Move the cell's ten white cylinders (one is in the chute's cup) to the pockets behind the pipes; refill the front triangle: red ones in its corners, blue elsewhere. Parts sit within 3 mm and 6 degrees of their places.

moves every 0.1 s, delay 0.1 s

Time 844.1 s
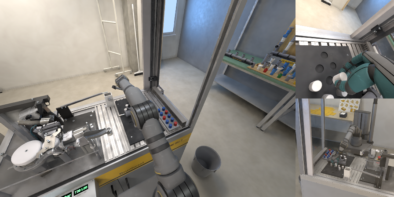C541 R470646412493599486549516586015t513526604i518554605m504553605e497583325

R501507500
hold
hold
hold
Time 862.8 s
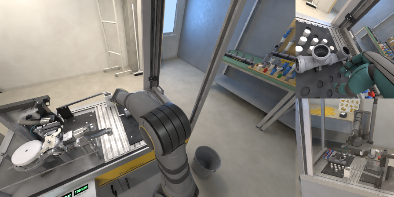C541 R484633370500600501557499582026t512520604i518558605m503559605e511552286

R514532472
R508527484
R504516493
R502507498
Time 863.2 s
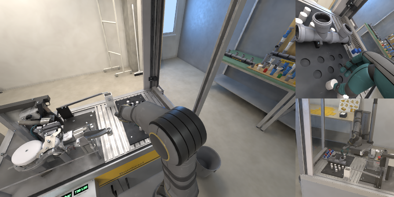C541 R489644360500600500557500582026t512520604i518558605m503559605e513552285

hold
hold
R500508501
R500515501
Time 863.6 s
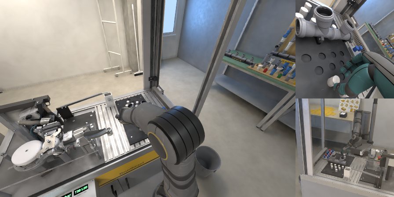C541 R489647360500600500557500582026t512520604i518558605m503559605e512552285

R501516501
R501512500t500502500i500498500m501498500
R501507500t500504500i500496500m501496500
R500505500t500504500i500496500m500496500
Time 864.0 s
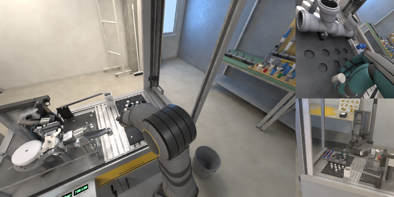C541 R489651360500600500557500582023t512522604i518556605m504557605e509553287

Rt500504500i500496500m500496500
Ri500499500m500499500
Rt501506499i500497499m500499500
R500499501t501503499i500498499m500501500
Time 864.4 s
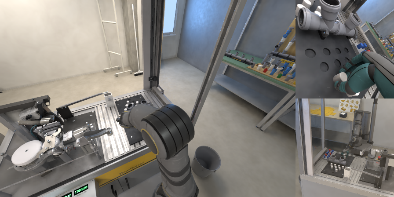C541 R489651360500600500557500582017t513525604i518554605m504554605e509553288

R501493501i500497499m500499500
R500484502
R498472508500500501500
R496463516501500502500t500503500
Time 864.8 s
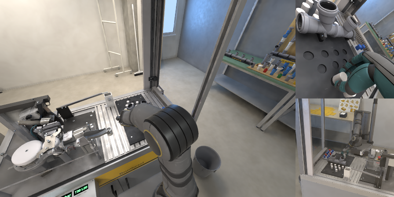C541 R489646361500600500557500582016t513525604i518554605m504553605e512552286

R493457529501499502500
R490457539502499502500
R487460547502499503500
R486466551502499503500
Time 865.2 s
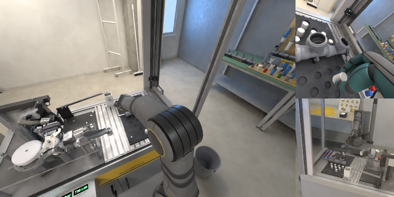C541 R485630374497600502556500583016t512525604i518554605m504553605e511553288

R485475554502499503500t501504499i500496500m500499500
R485485557502499503500t501505499
R484500558503499503500t501506498i500495499m500498499
R485514558503499503500t501507498i499494498
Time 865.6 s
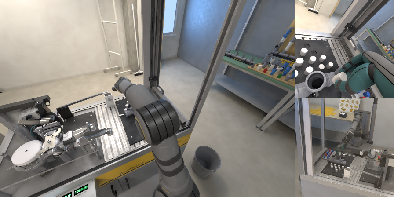C541 R478624397493600504555501583015t513526604i518553606m503553605e503559300

R485526555503499503500m500498499
R487534552503499503500
R488541547503499503500
R489544540503499503500
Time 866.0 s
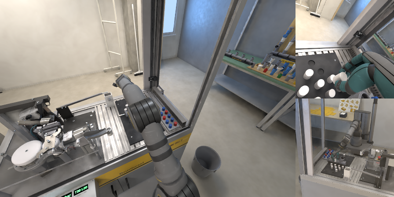C541 R474635414490599506554501584015t513526604i517553605m503552605e496573316

R493541528503499503500
R496534516
R499521507
hold
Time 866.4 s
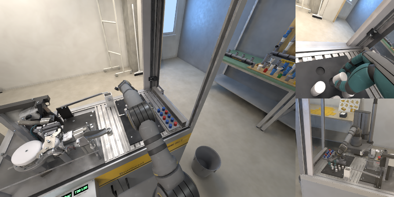C541 R472648422487599508553500584015t513526604i517553605m503552605e494583323

hold
hold
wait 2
R500502499502500502500
R501504498503500503500
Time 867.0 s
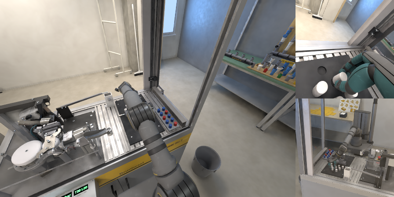C541 R471649422487599509553500585015t513526604i517553605m503552605e494583323

R501504499502500503500
R501503500
R502502500
R503501499
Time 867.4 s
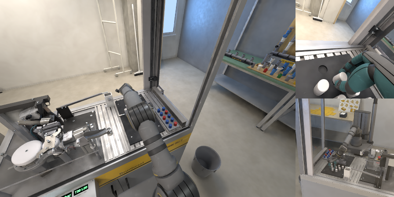C541 R471650422484598511553500585015t513526604i517553605m503552605e494582322

R503501499
R501502499500500499500
R498502501497500494500
R496502502493500490500t500505499i500496499m500499500
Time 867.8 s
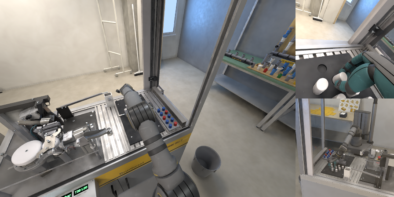C541 R472651421486599510553499585015t513526604i517553605m503552605e493583323

R496501503493500490500t500502500i500499500m500499500
R498501501495500493500t500499500i500501500m500501500
R500500500498500496500t500499500i500501500m500502500
Rt500498500i500502500m500503500
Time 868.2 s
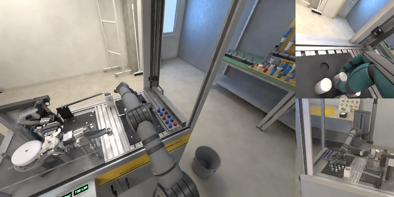C541 R471651422497600503553499585017t512524604i518554605m503553605e492590326

Rt500498500i500502500m500503500
Rt500497500i500503500m500503500
Ri500503500m500503500
Rt500498500
R500491500
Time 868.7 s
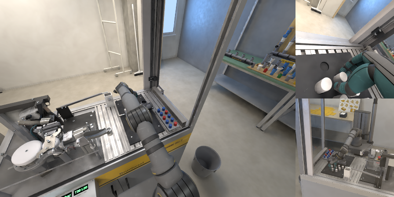C541 R471651422497600503553499585024t512521604i518558606m503557605e492590326

R501481500
R504466492
R507456482499501500500m500501500
R511451470t501499500
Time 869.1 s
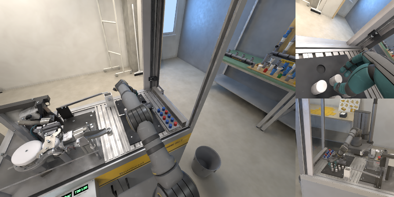C541 R472641419497600503554499584025t512521604i518558606m503558605e493583322

R515454463499501499500
R519464455499501499500
R521475448
R522489444499501499500
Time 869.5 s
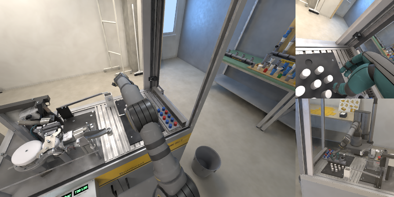C541 R478627403498600503555499584026t513520604i518558606m503559605e498565307

R523501442498501499500
R523510442
R523515443498501499500
R523519444
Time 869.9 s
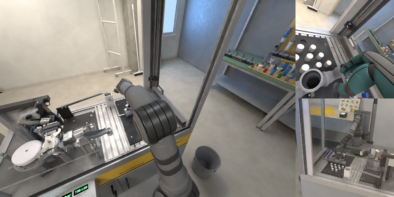C541 R486628384498600502555500583027t513520604i518558606m503559605e508554291

R522522445499501499500
R521526446498502499500
R520528449
R516529460
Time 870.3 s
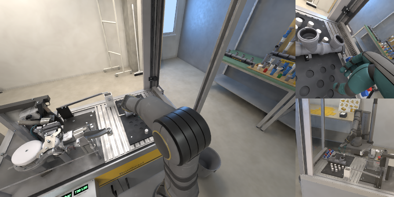C541 R494636364499600501556500583027t513520604i518558606m503559605e518551281

R511526473
R506518487
R502509495
hold
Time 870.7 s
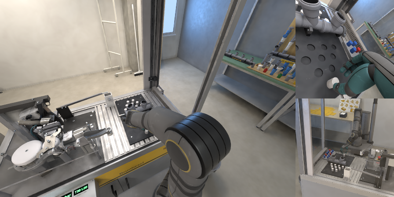C541 R498645354499600500557500582027t513520604i518558606m503559605e520550279

hold
hold
R500507501
R500514501
R500516501
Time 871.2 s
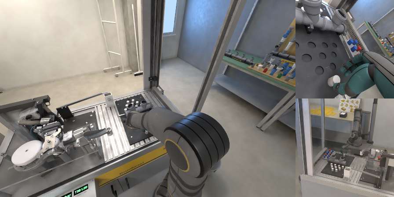C540 R497646354499600500557500582027t513520604i518558606m503559605e519551281

R500512501t500503500i500496500m500498500
R500507501t500505500i500494500m500496500
R501505501m500496500
Rt500504500m500496500
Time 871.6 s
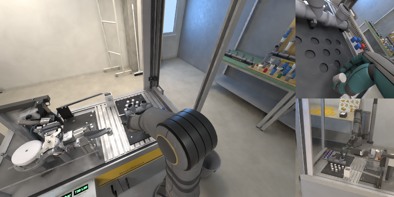C541 R497651354499600500557500582020t513523604i518554606m503556605e516551283

Rt500503499i500497499m500499500
Rt500504499i500496499
R500499500t500503499i500497499m500501500
R500493500t500503499i500496499m500499500
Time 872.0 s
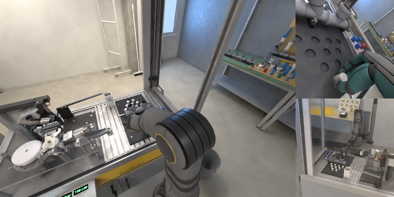C541 R498651354499600500557500582016t513525604i518553605m503554605e516551283

R499484502m500499500
R497473508500495500500
R493466516500490501500
R488463528500486502500
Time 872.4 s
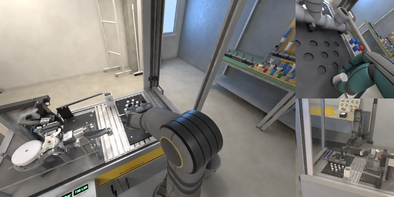C541 R497644356499600500554500584016t513525604i518552605m503554605e521550279

R484463537500484503500
R481465544500483503500
R479469547501482503500
R478473549501482503500t501505499
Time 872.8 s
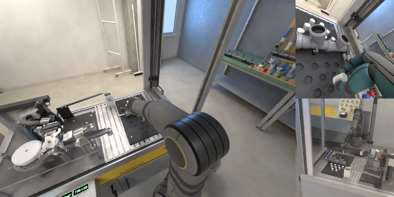C541 R490631369496600499536502593016t513525604i518552605m503554605e518551282

R477478551501482503500i499496499
R477484553501482503500t501506499i499495499
R476491554501482503500
R476499555501482503500m500499500
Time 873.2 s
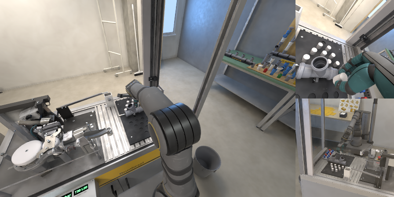C541 R481623388493600498513503599015t513526604i518552606m503554605e509555294

R476505555501482503500t501506499
R476512554501482503500i500494498
R476517552501483504500
R478525550500483504500
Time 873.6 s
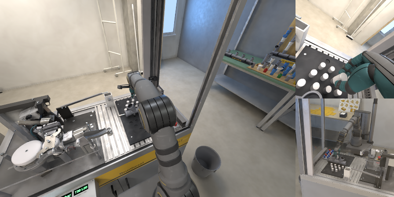C541 R472625408491600497490502599015t513526604i518552606m503553605e505566313

R479531546500483504500
R483540539501482504500
R487545530501483504500
R493543518501487503500
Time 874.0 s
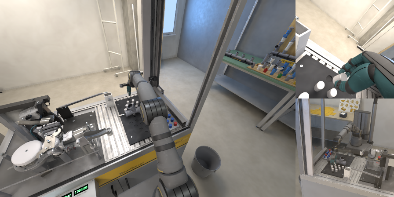C541 R465637424488599494467502595015t513525604i518552605m503553605e506587330

R497534509501491502500
R499520503
R500508501500498501500
hold
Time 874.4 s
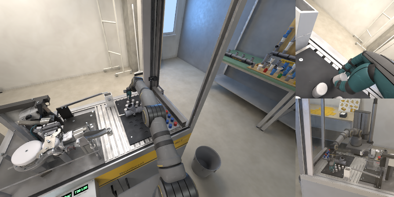C541 R463648428486599494457500590015t513525604i518552605m503553605e506595334

hold
hold
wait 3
R500500499
hold
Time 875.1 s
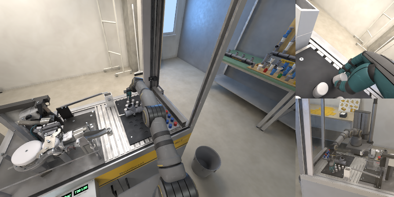C541 R463648428486599493457500590015t513525604i518552605m503553605e507595334

hold
hold
R500501500
R500502500500500499500
R500503500
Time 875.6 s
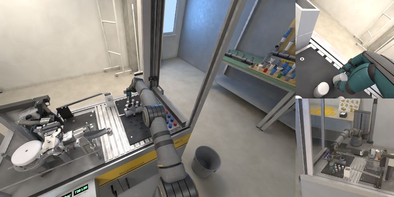C541 R463649428487599493457500590015t513525604i518552605m503553605e506595334

hold
R502502500t502506498m500499499
R503501501
R503501501
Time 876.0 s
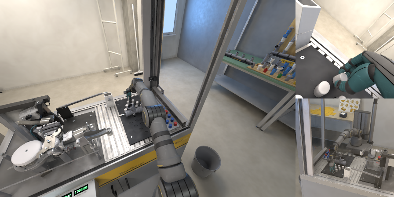C541 R463650428487599493457501590015t513525604i518552605m503553605e506595334

R501502500500500499500
R498503499503500494500
R496503498505500489500t501505499i500496499
R496501498506500489500t500501500i500498500
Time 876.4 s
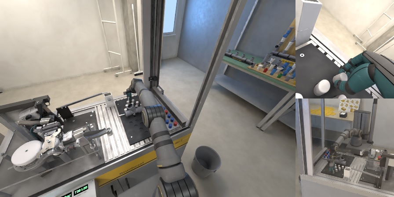C541 R463651428493600496457501590015t514526604i518552605m503553604e504594333

R497499498504500492500t500499500i500501500m500501500
Rt500499500
Rt500498500i500502500m500502500
Rt500497500i500502500m500503500
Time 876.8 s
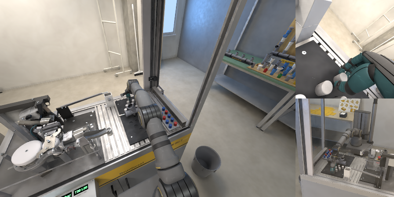C541 R463651427500600500457501590019t513523604i518554606m503554604e502593332

Rt500497500i500503500m500503500
Ri500504499m500503500
R501498500i500503500m500502501
R502490500500501500500
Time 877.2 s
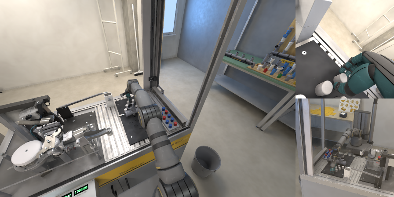C541 R462651427500600500457501590024t513521604i518558605m503558605e502593332

R506481500500502500500t500499500
R522475501500506500500
R541474501500511500500
R556477502500514500500
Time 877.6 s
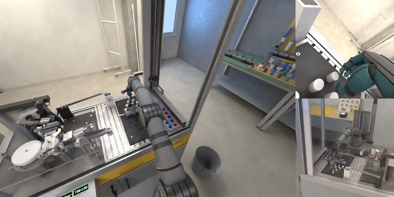C541 R470643428500600500464501593026t513520604i518558606m503558605e504587330

R561480502500515500500
R562485502500515500500
R563489501500516500500
R564494502500516500500
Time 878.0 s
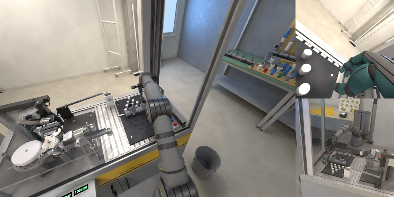C541 R496637428500600500486500599026t513520604i518558606m503558605e511578326

R563498502500515500500
R556505502500514500500
R545509501500512499500
R528508501
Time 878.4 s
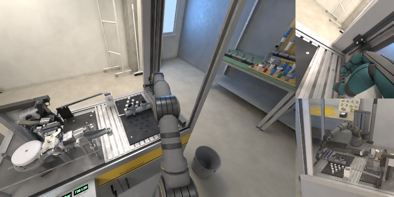C541 R515638429500600500503500600026t513520604i518558606m503558605e516576326

hold
R503501500500501500500
hold
hold
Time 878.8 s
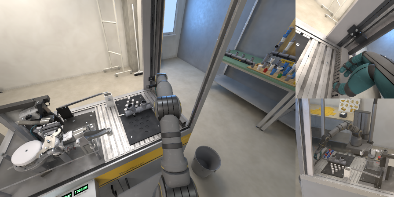C541 R517639429500600500504500600026t513520604i518558606m503558605e517576326

B499500500
B491501500
B477503500
B462504501
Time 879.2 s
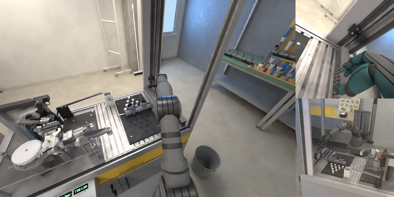C541 R517640429500600500504500600026t513520604i518558606m503558605e517576327

B451505501
B448506501
B452506500
B463504500
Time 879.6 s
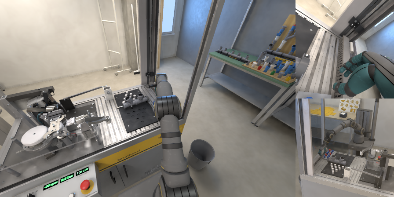C540 R517639429500600500504500600026t513520604i518558606m503558605e517576327

B478503500
hold
hold
hold
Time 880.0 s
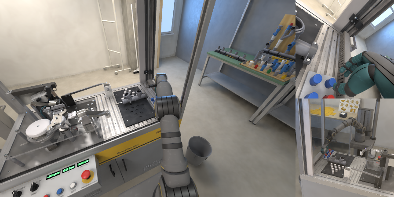C541 R517639429500600500504500600026t513520604i518558606m503558605e517576326

hold
hold
hold
R502510500
R504520500
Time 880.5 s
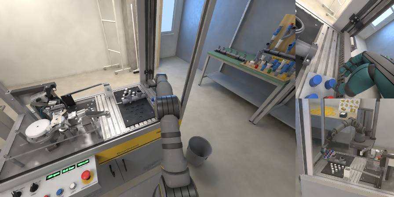C541 R517639429500600500504500600026t513520604i518558606m503558605e517576326

R503524500
R501520500
R500515500
R500511500t500502501i500496500m500497500
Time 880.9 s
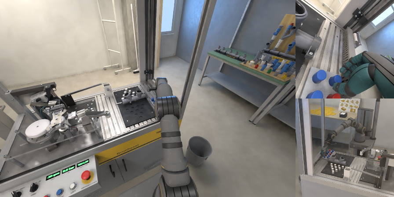C541 R518648429500600500504500600026t513520604i518558606m503558605e517578328

R500507500t500504501i500494500m500495500
R500504500t500505500m500495500
Rt500504499i499496499m500498499
Rt500508498i499494498m500497499
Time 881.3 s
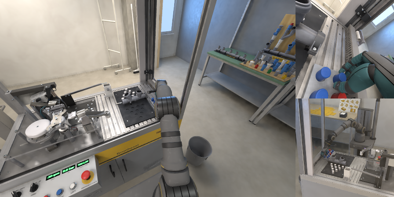C541 R518650429500600500504500600017t513524605i518553606m503553605e517579328

R500500500t500506498m500498499
R500498500
R500492500
R499483499t501506499
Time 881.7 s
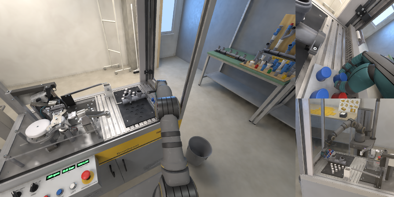C541 R518649429500600500504500600015t513525604i518552605m503552605e517579328

R495473495499502500500
R488469488498505500500
R475475475497509501500
R464486463496512501500
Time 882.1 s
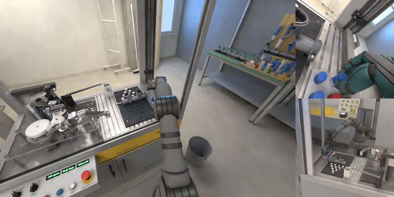C541 R513640425499600498510502599015t513525604i518552605m503552605e513573323

R457495455495515501500
R456499454495516501500
R455503454494516501500
R456507454494515501500
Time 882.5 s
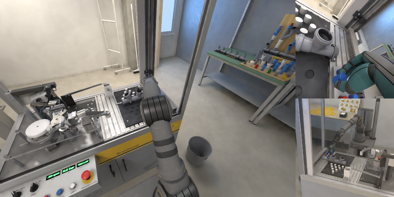C541 R497639408497600493529508595015t513525604i518552605m503552605e502566311

R456512455494515501500
R460516457495515501500
R470521468496513501500
R482522480497509501500
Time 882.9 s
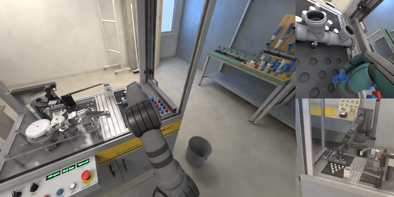C541 R482644392493599488546514588015t513525604i518552605m503552605e494564303

R492517492
hold
R500502500499500500500
hold
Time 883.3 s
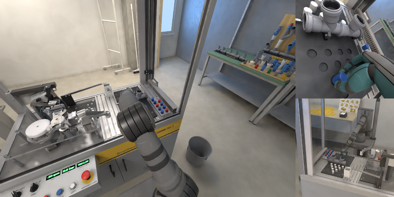C541 R480648390492599487549516586015t513525604i518552605m503552605e492566303

hold
R500501500
R500503500
R500504500
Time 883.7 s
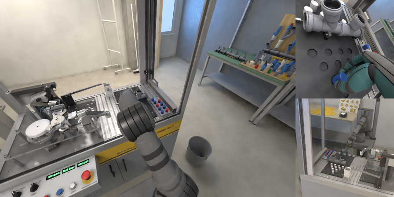C541 R480649390492599486549516586015t513525604i518552605m503552605e492566303

hold
R501501502
R502501503
R502502502
